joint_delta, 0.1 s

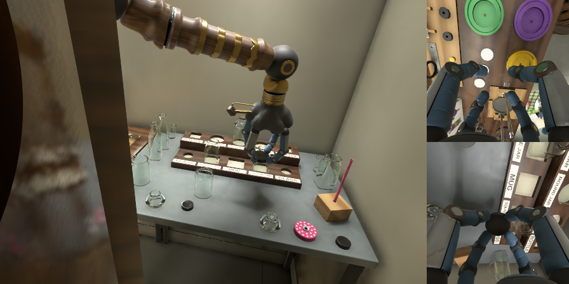R joints -51 65 118 114 -48 -75 -33, 548 -324 128, 13 -1 -99, 74 -66 10, 46, tips 0 -33 178, 33 0 179, 0 32 179, -32 0 179. L joints 72 59 -104 108 56 -88 85, 574 355 167, 0 0 -100, -71 -71 0, 59, tips 0 39 179, 40 0 179, 0 -39 179, -39 0 179. Torso joints 511. Base. Camera -99 -190 493, 88 3 -47, 7 -99 7

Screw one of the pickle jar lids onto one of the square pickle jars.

R533498453461493497489485t500504498i490500496m500491496r510500496 L500500500499500500500500t500500500i500500500m500500500r500500500 B500500500
